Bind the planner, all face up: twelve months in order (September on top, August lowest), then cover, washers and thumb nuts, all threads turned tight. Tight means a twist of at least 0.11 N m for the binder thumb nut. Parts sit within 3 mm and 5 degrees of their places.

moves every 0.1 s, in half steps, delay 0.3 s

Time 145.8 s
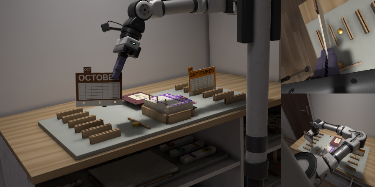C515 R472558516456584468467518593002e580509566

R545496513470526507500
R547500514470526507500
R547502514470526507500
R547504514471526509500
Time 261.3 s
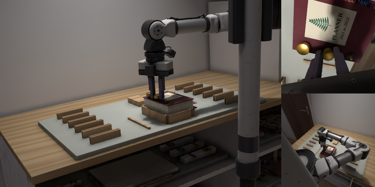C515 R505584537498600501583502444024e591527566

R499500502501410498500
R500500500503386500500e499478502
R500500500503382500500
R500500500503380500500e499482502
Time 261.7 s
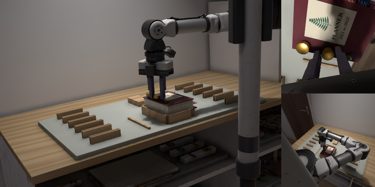C515 R505584537498600500589502454031e591526566

R500500500501380498500
R500498500501380498500e499480502
R500500500501382498500
R500500500501380498500e499482502
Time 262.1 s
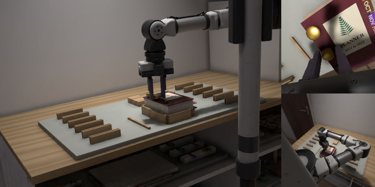C515 R505584537498600501595502532031e591523567

R500500500501380498500
R502500501503380500500e502482501
R500500500502382501500
R500500500500382500500
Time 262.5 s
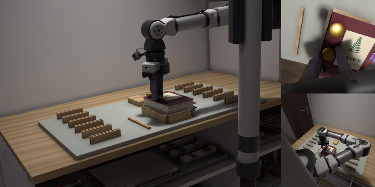C515 R505584537498600501540500592031e590519567

R500500500501380498500e497488500
R500500500503380500500
R500500500503380500500e497484500
R500500500501382498500
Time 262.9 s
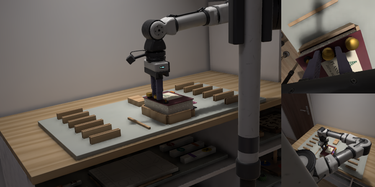C515 R505584537498600500459499591031e590517567

R500500500503380500500e497488500
R500500500503380500500
R502500501503380500500e500488500
R500500500501382498500
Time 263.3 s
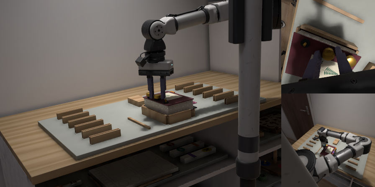C515 R505584537498600500405498531031e590514567

R500500500501382498500
R500500500500380500500e500492500
R500500500500384500500
R500500500503402500500
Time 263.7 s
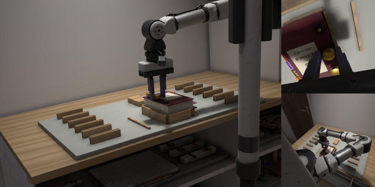C515 R505584537498600501413499450031e589512567

R500500500503424500500
R500500500500456500500e500492500
hold
R500500500500498500500
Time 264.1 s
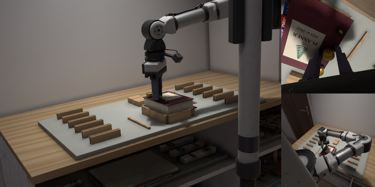C515 R505584537498600501474500404031e589511567

R500500500500500500469
hold
hold
hold
hold
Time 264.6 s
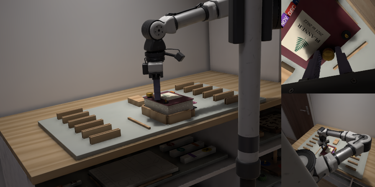C515 R505584537498600500493500400031e589510567

hold
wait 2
R500500500500546500500
R500500500499594502500
R500500500499618502500e502506501
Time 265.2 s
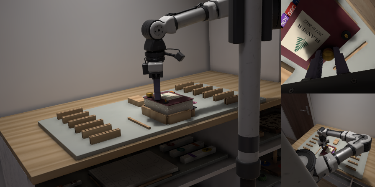C515 R505584537498600500493500400024e589510567

R499500502497620500500
R499500502497620500500e500504500
R499500502497620500500
R500500503499620502500e504506501
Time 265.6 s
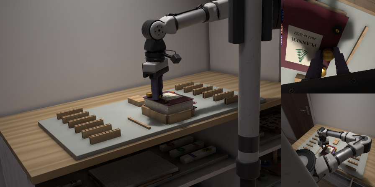C515 R505584537498600501445499416024e590512567

R502500501499620502500
R502500501499620502500e504508501
R502500501499620502500
R502500501499618502500e504508498
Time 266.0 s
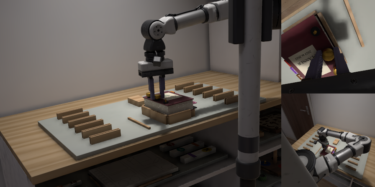C515 R505584536498600500401498485024e589513567

R502500501499618502500
R502500501497620500500e503508500
R502500501497620500500
R502498501497620500500
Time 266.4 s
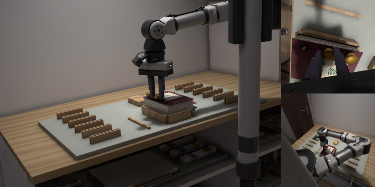C515 R505584537498600501422498563024e590515567

R503498500497620500500e503510500
R503500500497620500500
R503500500497620500500
R503500500497620500500e504514498
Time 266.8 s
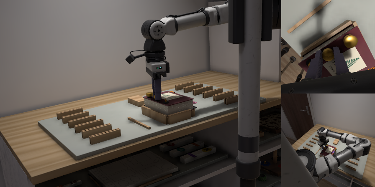C515 R505584537498600501494499600024e590518567

R501500498497620500500
R501500498497620500500e501516498
R501500498496620502500
R501498498496618502500e507516498
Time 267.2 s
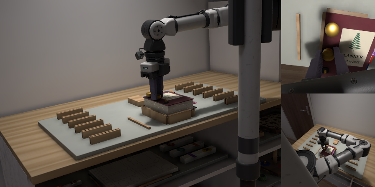C515 R505584537498600501570501571024e590520567

R501498498498616503500
R501498498499598502500e501510498
R500498497499576502510
R500498497499542502507
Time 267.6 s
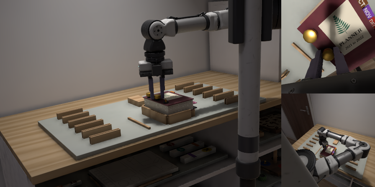C515 R505584537498600501600502496024e591524567

R500498497499516502500
hold
R500500500500500500500
hold
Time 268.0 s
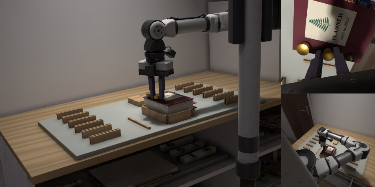C515 R505584537498600501583502445024e591526566

R500500500500492500500
R500500500500454500500
R500500500501410498500e499482502
R500500500503386500500
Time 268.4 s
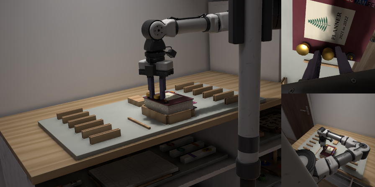C515 R505584537498600501583502444031e591526566

R500500500503380500500e499478502
R500500500501380498500
R500500500501382498500e499480502
R500500500501382498500
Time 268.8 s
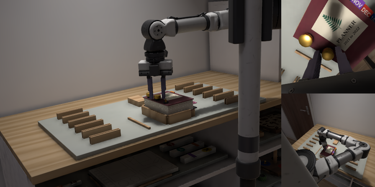C515 R505584537498600501600502491031e591524567

R502500501503380500500
R500500500503380500500e500484500
R500500500501380498500
R500498500501380498500e497482500
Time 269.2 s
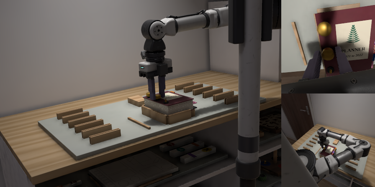C515 R505584537498600501574501568031e590520567

R500500500500380500500
R500500500502382501500e500484500
R500500500503382500500
R500498500503380500500
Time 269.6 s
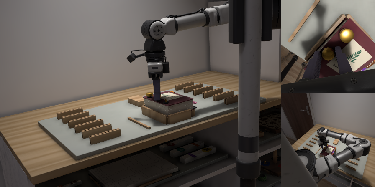C515 R505584537498600501499499600031e590518567

R500500500501380498500e497490500
R502500501501380498500
R499500502503380500500
R500500500503382500500e497490500
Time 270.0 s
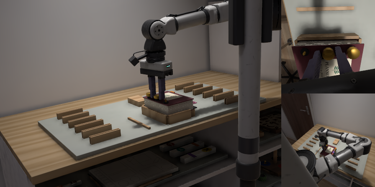C515 R505584537498600501425498566031e590515567

R500500500503382500500
R500500500503380500500e500488500
R500500500500380500500
R500500500501380498500e497490500
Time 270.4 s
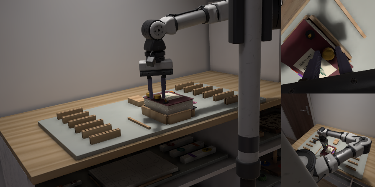C515 R505584537498600501401498489031e590514567

R500498500501384498500
R500500500503402500500
R500502500500426500500e500494500
R502500501500458500500
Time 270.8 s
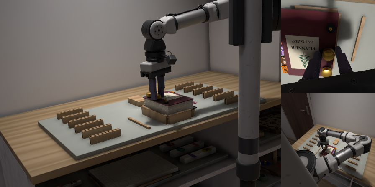C515 R505584537498600500441499419031e590512567

R500500500500482500500
hold
R500500500500500500469
hold
